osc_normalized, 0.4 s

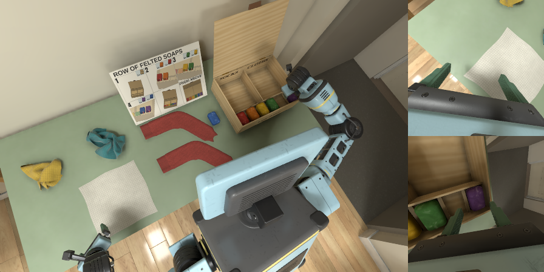R 468 -554 967, -2 -43 -90, -1 -90 43, 61. L 306 545 937, 44 25 -86, 50 -86 0, 110. Base. Camera 268 181 1868, 21 -23 -95, -49 -87 10

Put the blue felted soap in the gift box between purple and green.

[0.017, 0.079, 0.024, 0.051, 0.005, 0.000, -0.20, 0.000, 0.000, 0.000, 0.000, 0.000, 0.000, -1.00, 0.000, 0.000, 0.000]
